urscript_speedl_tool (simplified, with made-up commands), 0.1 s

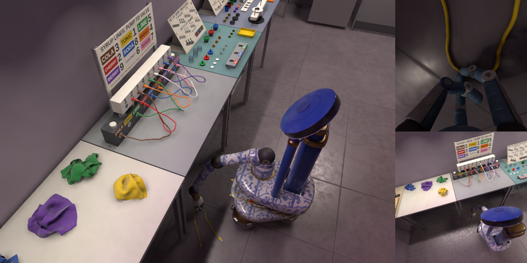R -7 2155 1118, 20 98 -6, -94 21 28, 13, tips 0 28 100, 8 2 144, -7 2 143. Base. Camera 2169, -1 74 67, 100 1 0

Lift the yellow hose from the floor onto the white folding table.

speedl(in_tool([0.000, -0.006, -0.026, 0.00, 0.00, 0.00]), a=5)
rq_move(255)
set_thumb([0.000, 0.000, 0.000])
set_index([0.000, 0.000, 0.000])
set_middle([0.000, 0.000, 0.000])
set_base([0.000, 0.000, 0.00])
